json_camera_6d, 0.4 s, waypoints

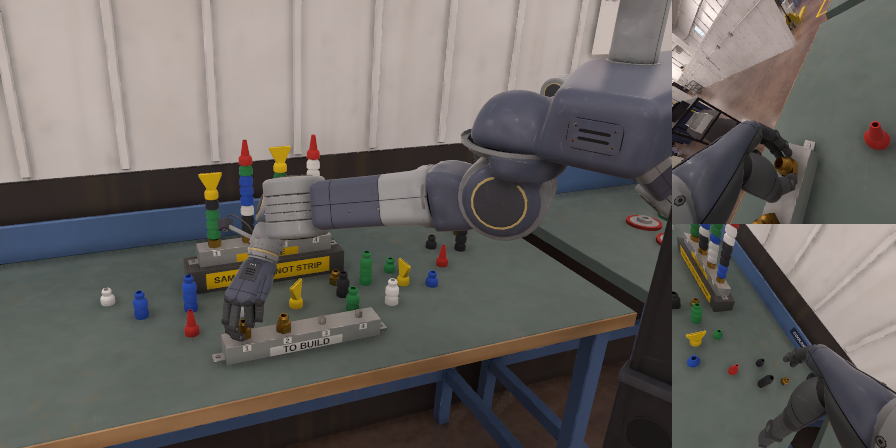R 389 -127 1441, -2 92 40, -74 -28 61, 96, tips 15 -12 123, 24 105 124, 6 106 125, -10 40 66, -21 39 60. L -179 201 1148, -3 92 38, 38 -34 86, 24, tips 15 -27 124, 24 -66 125, 6 -67 125, -10 -40 65, -21 -39 59. Base. Camera 1555, 2 -92 -40
{"right": {"position": [0.389, -0.127, 1.441], "rotation": [-0.673, 0.279, -0.685, -0.740, -0.281, 0.612], "gripper": 0.096, "thumb": [0.015, -0.012, 0.123], "index": [0.024, 0.105, 0.124], "middle": [0.006, 0.106, 0.125], "ring": [-0.010, 0.040, 0.066], "little": [-0.021, 0.039, 0.060]}, "left": {"position": [-0.179, 0.201, 1.148], "rotation": [-0.924, -0.173, 0.341, 0.381, -0.344, 0.858], "gripper": 0.024, "thumb": [0.015, -0.027, 0.124], "index": [0.024, -0.066, 0.125], "middle": [0.006, -0.067, 0.125], "ring": [-0.010, -0.040, 0.065], "little": [-0.021, -0.039, 0.059]}, "base": [0.000, 0.000, 0.000]}

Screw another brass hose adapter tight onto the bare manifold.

{"right": {"position": [0.390, -0.127, 1.441], "rotation": [-0.672, 0.280, -0.686, -0.740, -0.281, 0.611], "gripper": 0.096, "thumb": [0.015, -0.012, 0.123], "index": [0.024, 0.106, 0.124], "middle": [0.005, 0.106, 0.125], "ring": [-0.010, 0.040, 0.066], "little": [-0.021, 0.039, 0.060]}, "left": {"position": [-0.181, 0.199, 1.149], "rotation": [-0.514, -0.359, 0.779, 0.857, -0.171, 0.487], "gripper": 0.005, "thumb": [0.017, -0.049, 0.117], "index": [0.022, -0.055, 0.122], "middle": [0.005, -0.055, 0.121], "ring": [-0.010, -0.040, 0.061], "little": [-0.020, -0.039, 0.055]}, "base": [0.000, 0.000, 0.000]}
